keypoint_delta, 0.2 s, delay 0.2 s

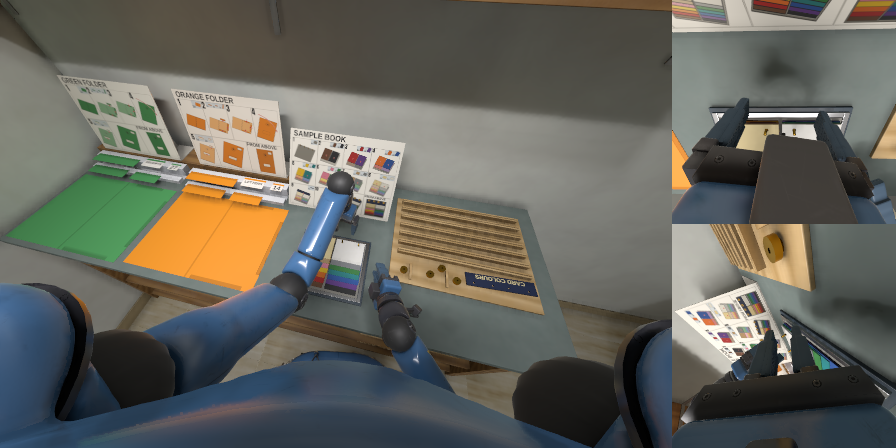R 138 669 298, -4 44 90, -23 87 -44, 22. L 17 669 474, 1 100 8, 91 2 -41, 94. Base. Camera 731, 0 81 58, 100 0 0

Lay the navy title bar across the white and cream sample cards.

R504499499504500500500500501 B500500500
